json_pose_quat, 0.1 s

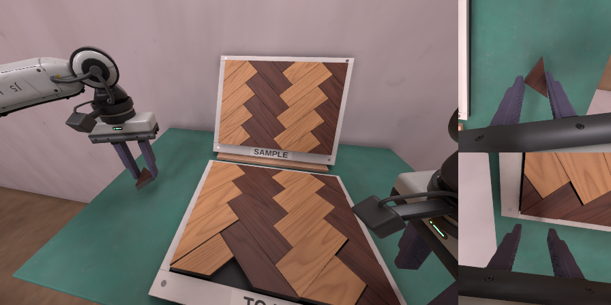R 251 -251 91, -2 -34 -94, 100 -5 0, 45. L 427 284 72, 0 0 -100, -28 96 0, 36. Base. Camera 156 12 373, 79 11 -60, 14 -99 0
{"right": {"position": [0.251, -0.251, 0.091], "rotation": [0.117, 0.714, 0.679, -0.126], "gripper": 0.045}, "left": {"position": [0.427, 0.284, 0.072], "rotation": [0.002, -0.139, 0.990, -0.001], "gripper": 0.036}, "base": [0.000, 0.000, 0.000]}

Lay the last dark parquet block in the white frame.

{"right": {"position": [0.266, -0.286, 0.104], "rotation": [0.120, 0.714, 0.678, -0.127]}, "left": {"position": [0.401, 0.246, 0.079], "rotation": [0.002, -0.225, 0.974, 0.000], "gripper": 0.000}}
